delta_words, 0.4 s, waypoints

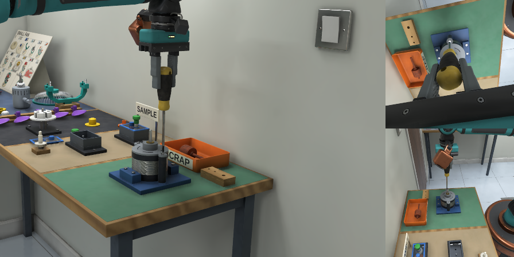R -59 186 1130, 1 100 0, -75 1 -66, 33. Camera 442, 1 25 97, 100 -4 0

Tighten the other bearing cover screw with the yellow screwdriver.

R left 1 down 4 near 2 ccw 43 close 10
